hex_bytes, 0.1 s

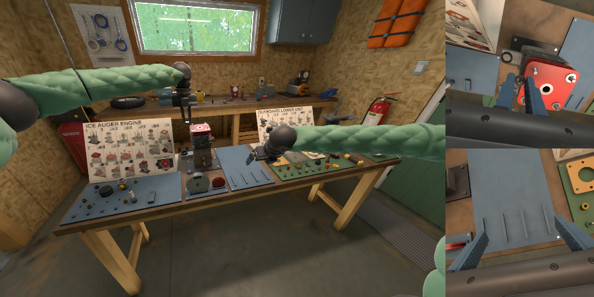R 169 392 561, -14 82 55, 97 0 25, 106. L -178 251 711, 0 100 -1, 97 0 25, 17. Base. Camera 517, 0 50 86, 100 0 0

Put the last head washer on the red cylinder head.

8008008008008008000A282585080B800800800E8B800800800
